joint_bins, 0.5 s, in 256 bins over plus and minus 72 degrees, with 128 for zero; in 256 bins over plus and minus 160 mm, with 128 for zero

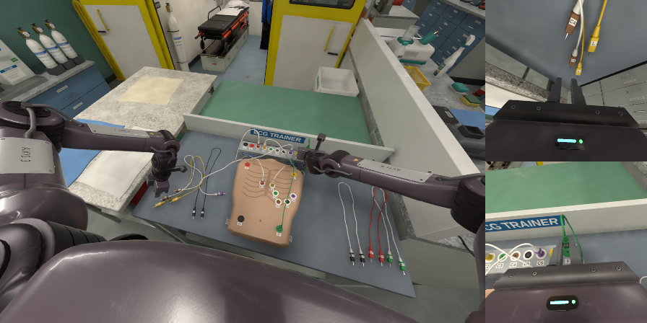R joints 79 32 -116 81 -12 -42 -60, 694 -150 128, 82 0 -58, 0 -100 0, 12. L joints 92 59 -134 94 -75 -11 -101, 334 466 65, -29 39 -87, -75 -66 -5, 18. Torso joints 815. Base. Camera 126 18 718, 58 15 -80, 26 -97 0

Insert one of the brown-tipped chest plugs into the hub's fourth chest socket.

128 128 128 128 128 128 128 0 121 122 125 120 127 129 123 41 129 128 128 128
